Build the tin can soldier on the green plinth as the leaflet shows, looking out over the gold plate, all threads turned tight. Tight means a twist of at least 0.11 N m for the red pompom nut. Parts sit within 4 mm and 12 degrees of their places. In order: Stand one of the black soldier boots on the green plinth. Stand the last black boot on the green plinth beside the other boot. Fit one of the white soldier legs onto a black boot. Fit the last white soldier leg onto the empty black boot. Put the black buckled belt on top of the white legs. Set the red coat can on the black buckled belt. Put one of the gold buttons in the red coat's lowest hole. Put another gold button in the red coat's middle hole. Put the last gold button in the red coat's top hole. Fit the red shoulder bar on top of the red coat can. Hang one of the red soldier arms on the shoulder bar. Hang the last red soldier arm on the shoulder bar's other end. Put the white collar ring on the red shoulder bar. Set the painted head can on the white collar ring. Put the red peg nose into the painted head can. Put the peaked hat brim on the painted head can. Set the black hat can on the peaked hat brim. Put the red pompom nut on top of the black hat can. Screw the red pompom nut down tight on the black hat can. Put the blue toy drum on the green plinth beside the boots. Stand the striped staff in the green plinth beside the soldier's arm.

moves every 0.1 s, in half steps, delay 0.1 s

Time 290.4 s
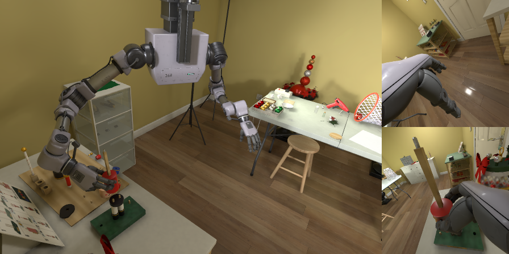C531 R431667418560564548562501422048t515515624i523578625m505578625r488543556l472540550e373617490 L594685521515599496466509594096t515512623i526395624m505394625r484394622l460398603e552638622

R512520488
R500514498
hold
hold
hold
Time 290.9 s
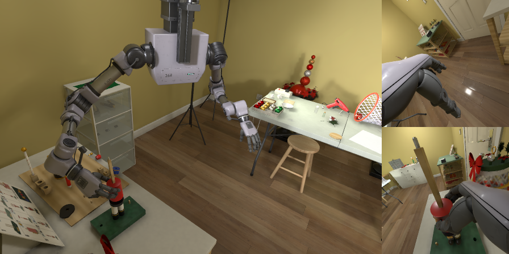C531 R435671413564564542555500417048t515515624i523578625m505578625r488543556l472540550e377622490 L593685521515599496466509594096t515512623i526395624m505394625r484394622l460398603e552638622

hold
R500500500498498502500
R502502502496496504500
R502502502494496506500
R500504502
R500504500
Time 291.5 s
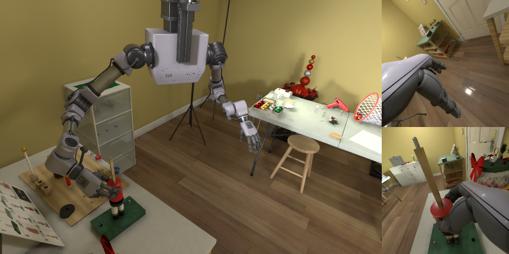C531 R435671414561568542557499418048t515515624i523578625m505578625r488543556l472540550e377622491 L593685521515599496466509594096t515512623i526395624m505394625r484394622l460398603e552638622

R500508500
R500510500
R500510500
R500508500
R500508500
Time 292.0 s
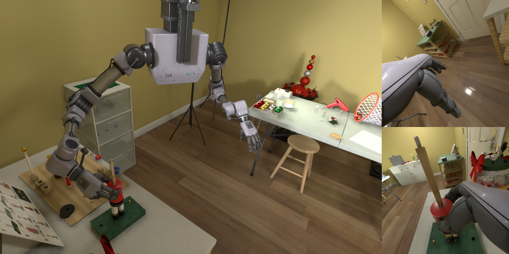C531 R435674414561568542557499418047t515515624i523578625m505578625r488543556l472540550e378623491 L593685521515599496466509594096t515512623i526395624m505394625r484394622l460398603e552638622

R500508498
R500506498
R500504500
hold
hold
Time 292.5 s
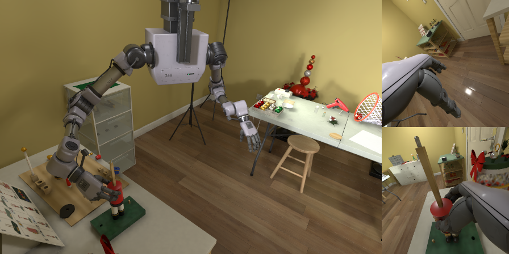C531 R435675414561568542557499418047t516515624i523578625m505578625r488543556l472540550e379624491 L593685521515599496466509594096t515512623i526395624m505394625r484394622l460398603e552638622

hold
Rt502522496i499489499m500489498
Rt500499500i500499500m500499500
Ri500501500m500501500
hold
Rt500501500i500501500m500501500
Rt500501500i500501500m500501500
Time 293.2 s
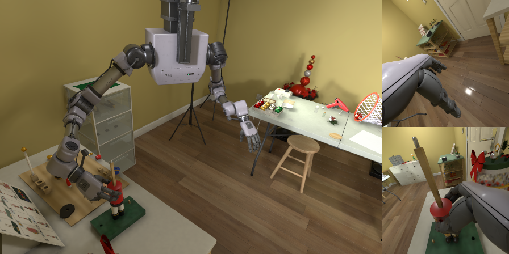C531 R435675414561568542557499418053t516512624i523580625m505580626r488543556l472540550e379624491 L593685521515599496466509594096t515512623i526395624m505394625r484394622l460398603e552638622

Rt500497500i500505500m500505500
Rt500492500i501508500m500508500r500498505l500499504
Ri501508500m500508500r500499505l501498506
Rt500497500i500504500m500503500r500500506l501498506
Ri500501500r500499505l500499504
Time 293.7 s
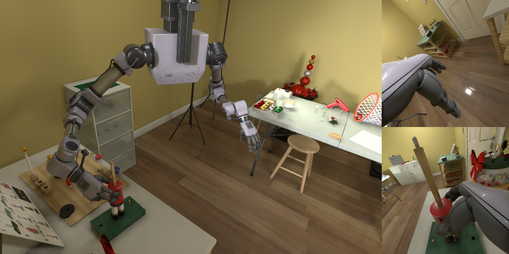C531 R435675414561568542557499418068t516505624i524588625m505588626r488541560l473538555e379624491 L593685521515599496466509594096t515512623i526395624m505394625r484394622l460398603e552638622

Ri500498500m500499500r500499504l500500503
R494496496t499501500m500499500r500499503l500500502
R482490487
R471484479
R465482477
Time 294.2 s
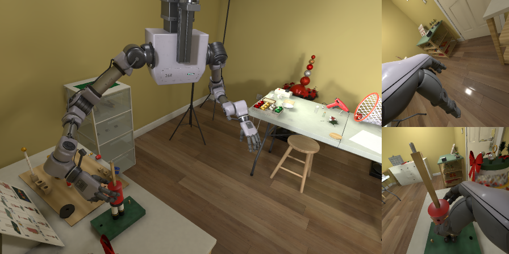C531 R432674412561568542557499418066t515506624i524587625m505587626r489540566l473538559e379624490 L594685521515599496466509594096t515512623i526395624m505394625r484394622l460398603e552638622

R473486481
hold
hold
R500500502
hold
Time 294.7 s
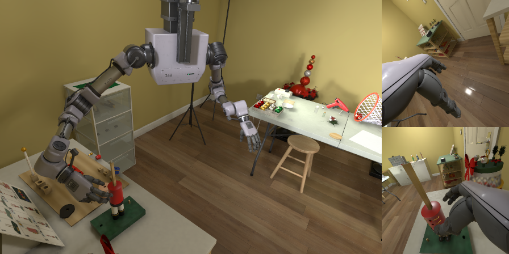C531 R428671409561568542557499418066t515506624i524587625m505587626r489540566l473538559e379621487 L594685521515599496466509594096t515512623i526395624m505394625r484394622l460398603e552638622

Ri500501500m500499499
Rt500496500i500505501m500488496
Rt500489500i501512501m500466479
Rt500484499i501515499m500461462
Rt500486498i501511498m500473460
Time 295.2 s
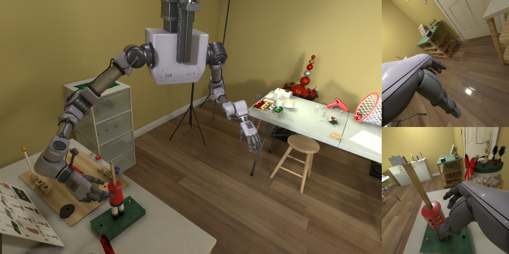C531 R428671409561568542557499418065t515496624i525599626m505553603r489540566l473538559e379621487 L593685521515599496466509594096t515512623i526395624m505394625r484394622l460398603e552638622

hold
hold
Rm500500495
Rm500501496
hold
hold
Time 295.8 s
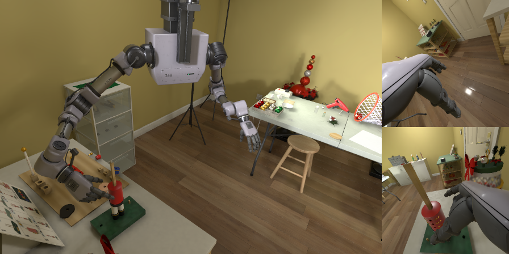C531 R428671409561568542557499418071t514488623i526604624m505544575r489540566l473538559e379621487 L593685521515599496466509594096t515512623i526395624m505394625r484394622l460398603e552638622

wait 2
R498496498496502506500t500509502i499493501
R498490498494504514500t501512502i499489501
R500484500491504516500t501514501i499488501
R500480498489506518500t500512500i499490500
R500476498489506518500t500511500i499490500
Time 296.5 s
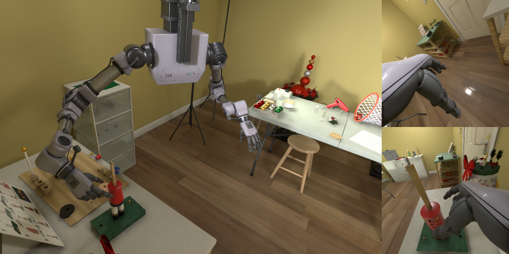C531 R427670409556574537555500417054t515500625i525593626m505544575r489540566l473538559e375618489 L593685521515599496466509594096t515512623i526395624m505394625r484394622l460398603e552638622

R498472498487506520500t500510500i499490500
R498470498487508522500t500510500i499490500
R500466498485510526500t500511500i499489500
R500464498483510527500t500509500i499489500
R500466498483510527500t500507500i499490500
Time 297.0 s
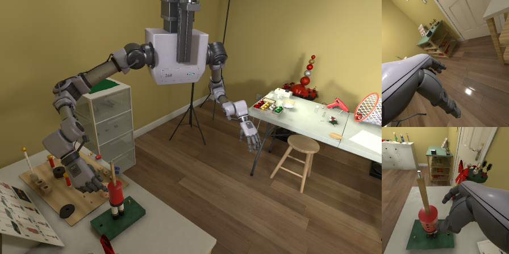C531 R426662407541588524549501413029t515516624i523577626m505544575r489540566l473538559e366607492 L593685521515599496466509594096t515512623i526395624m505394625r484394622l460398603e553638622

R502474498487508522500t500507500i500495500
R504484500490504514500t500503500i500497500
R502494500494502508500t499500500
Rt500505498i499492498m500500499
Rt500501500i500499500
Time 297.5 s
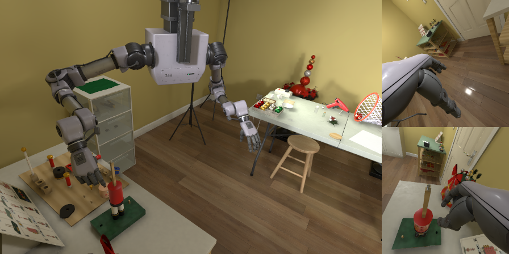C531 R426657407525596511544499410016t515524624i522567626m505544575r489540566l473538559e361597493 L593685521515599496466509594096t515512623i526395624m505394625r484394622l460398603e552638622

Rt500501500
B500501499
B497504491
B492509476
B487516459
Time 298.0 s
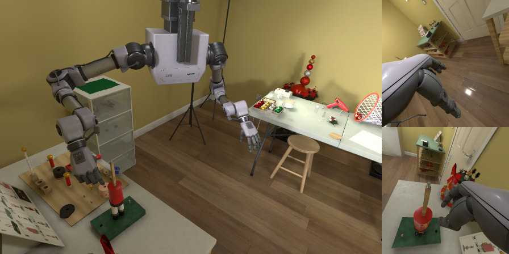C531 R424656409526596511542499409014t515526624i522566626m505544574r489540566l473538559e361597495 L594685519515599495468509594096t515512623i526395624m505394625r484394622l460398603e553638622

B483522445
B480526436
B480526435
B481525438
B483522445
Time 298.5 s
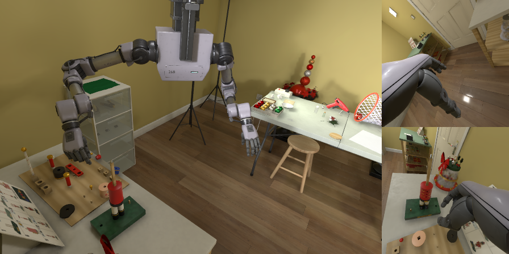C531 R399657443528596504519499402014t515526624i522566626m505544574r489540566l473538559e359597543 L591685509513599492491509599096t515512623i526395624m505394625r484394622l460398603e577638618

B487517458
B492510473
B497504489
hold
hold
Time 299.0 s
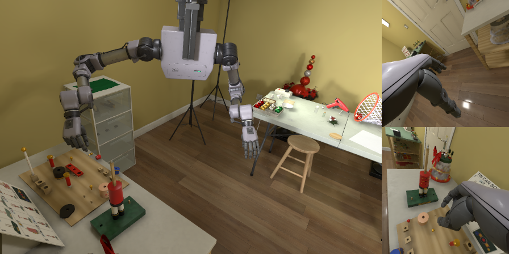C531 R393657456528596502510499400014t515526624i522566626m505544574r489540566l473538559e362597559 L589685506512599491500509600096t515512623i526395624m505394625r484394622l460398603e586638615

hold
hold
R500506500500502506500
R500516500498504512500
R500536500495506518500
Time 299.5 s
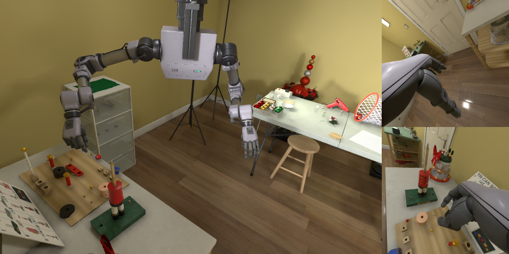C531 R393658456524597501509499400014t515526624i522566626m505544574r489540566l473538559e363602560 L589685506512599491500509600096t515512623i526395624m505394625r484394622l460398603e586638615

R500556500495508526500
R500578500495510530500
R500592498493510534500
R498606498493510536500
R500614498493512536500
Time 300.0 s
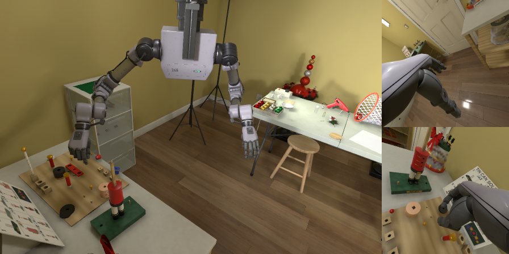C531 R391676455500600495502495400014t515526624i522566626m505544574r489540566l473538559e381630563 L589685506512599491500509600096t515512623i526395624m505394625r484394622l460398603e585638615

R502608498495512536500
R502590498495508530500
R502568498495504520500
R502548500
R500522500
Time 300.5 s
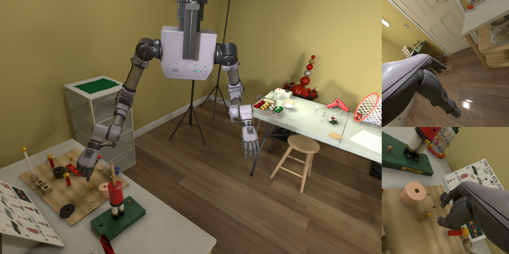C531 R391701455475597492496491401014t515526624i522566626m505544574r489540566l473538559e411651563 L589685506512599491500509600096t515512623i526395624m505394625r484394622l460398603e586638615

R498508498
hold
R500500500
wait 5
R500500502
hold
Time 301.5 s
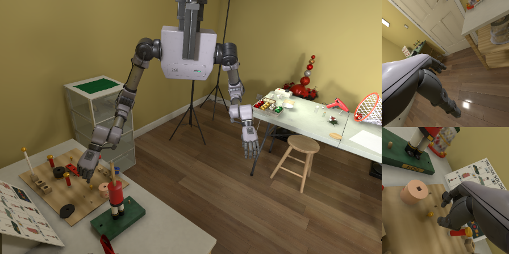C531 R390702455475597492496490401014t515526624i522566626m505544574r489540566l473538559e412651563 L589685506512599491500509600096t515512623i526395624m505394625r484394622l460398603e586638615

hold
hold
R500514498
R500528496
R502538496
